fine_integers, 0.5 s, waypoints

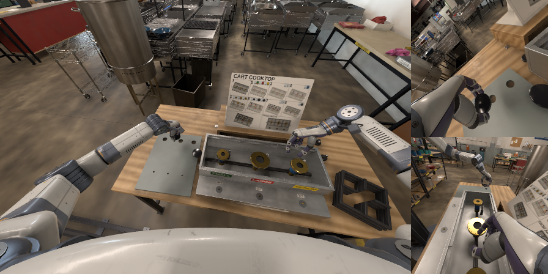R 442 -389 1012, -44 23 -87, 46 89 0, 17, tips 15 24 124, 15 70 125, 6 43 74, -10 40 66, -21 39 59. L 618 169 908, 0 1 -100, -97 24 0, 42, tips 15 -17 124, 24 -73 126, 7 -73 125, -10 -41 56, -22 -42 51. Base. Head 0 52. Camera 125 0 1525, 62 0 -79, 0 -100 0
44151,-38938,101172,-6249,-25556,-1656,1727,1493,2422,12420,1502,6953,12524,618,4346,7389,-1002,4041,6576,-2104,3929,5935,61824,16880,90842,-19272,24703,107,4155,1460,-1651,12435,2427,-7307,12562,667,-7307,12535,-958,-4140,5619,-2176,-4166,5090,0,0,0,-15,9072

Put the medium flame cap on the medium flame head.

44145,-38918,101152,-6251,-25559,-1661,1707,1472,2431,12421,1486,6848,12544,611,4363,7418,-1007,4050,6577,-2074,3928,5942,58167,5914,95312,-18760,25065,92,2711,1608,-2876,12257,2266,-6630,12453,642,-6611,12356,-1012,-4240,5579,-2146,-4167,5075,5,11,-1,-20,9070
